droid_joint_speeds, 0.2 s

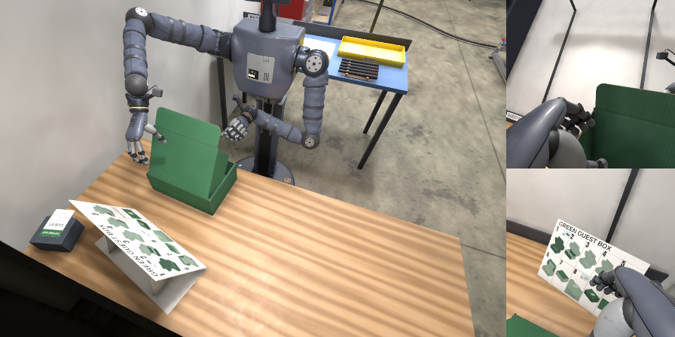R joints -56 139 46 89 106 -32 52, 655 -193 326, 0 39 -92, 100 -5 -2, 90, tips 15 -6 124, 21 100 126, 4 99 125, -13 100 121, -27 97 106. L joints 23 15 -86 119 -77 -90 123, 407 -46 248, 87 -44 -24, -48 -60 -64, 50, tips 15 -14 124, 21 -79 126, 4 -79 126, -13 -80 121, -27 -82 109. Torso joints 755. Base. Camera 1107 331 962, -61 -21 -76, -36 93 2

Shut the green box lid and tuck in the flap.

[-0.16, 0.05, 0.11, -0.29, 0.18, -0.10, -0.26, 0.05, 0.000, 0.000, 0.000, 0.000, 0.000, 0.000, 0.000, 0.000, 0.000, 0.000, 0.000, 0.000, 0.000, 0.000, 0.000, 0.25, 0.03, -0.19, 0.11, -0.02, 0.19, -0.48, 0.48, 0.000, 0.000, 0.000, 0.000, 0.000, 0.000, 0.000, 0.000, 0.000, 0.000, 0.000, 0.000, 0.000, 0.000, 0.000, 0.001, 0.000, 0.000, 0.00]
